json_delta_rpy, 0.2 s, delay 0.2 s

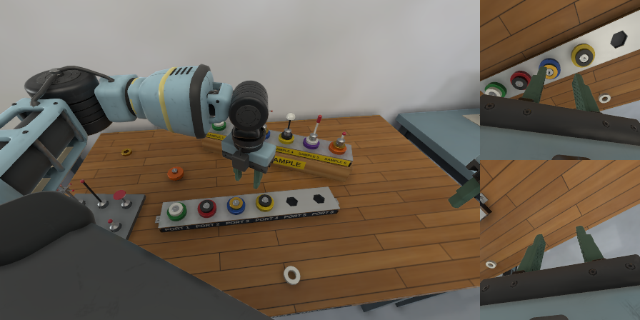R 552 -313 178, 0 -1 -100, 21 -98 1, 51. L 461 145 129, 0 -1 -100, -10 -99 1, 42. Base. Head 24 45. Camera 161 33 519, 65 29 -71, 41 -91 0

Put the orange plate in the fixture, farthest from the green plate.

{"left": {"position": {"x": 3.0, "y": 46.8, "z": -11.5}, "rotation": {"roll": 0.0, "pitch": 0.1, "yaw": 0.8}}}
